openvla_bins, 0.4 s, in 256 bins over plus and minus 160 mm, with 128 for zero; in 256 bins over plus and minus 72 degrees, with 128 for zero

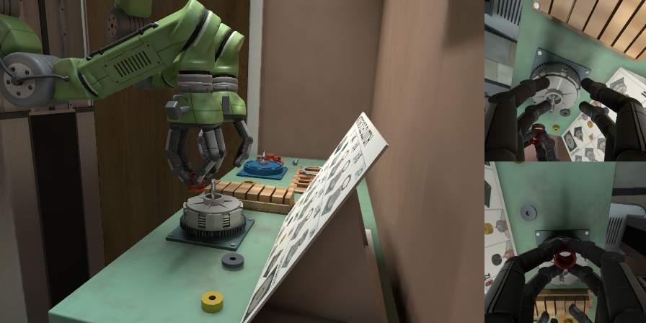R -84 25 627, -2 98 22, -96 -7 27, 3, tips 19 -9 145, 18 10 145, -18 10 145, -18 -10 145. L -39 -1 753, 0 100 1, 99 0 11, 41, tips 19 28 147, 18 -29 146, -18 -28 146, -18 28 146. Base. Camera 306, 2 -97 -23

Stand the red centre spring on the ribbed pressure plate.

146 109 165 128 112 124 3 128 126 128 128 130 129 128 131 129 128 125 128 144 141 191 111 140 131 82 128 128 128 128 128 128 128 128 128 128 128 128 128 128 128
